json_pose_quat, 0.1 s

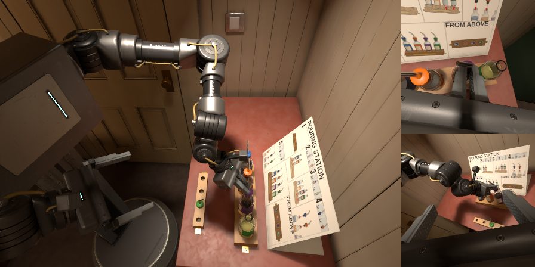R 445 7 515, 37 84 -40, 81 -50 -31, 110. L 615 240 218, 65 4 -76, 7 -100 0, 7. Base. Camera 709 -110 944, -37 52 -77, 87 49 -8
{"right": {"position": [0.445, 0.007, 0.515], "rotation": [0.373, -0.768, -0.332, -0.401], "gripper": 0.110}, "left": {"position": [0.615, 0.240, 0.218], "rotation": [0.011, -0.937, -0.031, -0.348], "gripper": 0.007}, "base": [0.000, 0.000, 0.000]}

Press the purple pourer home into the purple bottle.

{"right": {"position": [0.444, 0.006, 0.515]}, "left": {"position": [0.615, 0.240, 0.215], "rotation": [0.011, -0.937, -0.030, -0.348], "gripper": 0.000}}
